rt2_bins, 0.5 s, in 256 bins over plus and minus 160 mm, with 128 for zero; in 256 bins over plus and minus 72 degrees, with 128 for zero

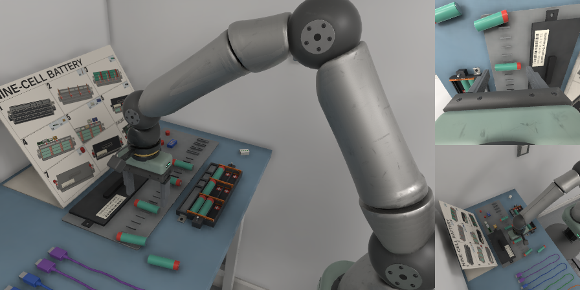R 560 -38 852, 0 0 -100, 100 0 0, 81. Camera 229 459 1379, 27 -80 -54, -93 -37 8

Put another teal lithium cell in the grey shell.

0 129 128 114 128 128 128 68
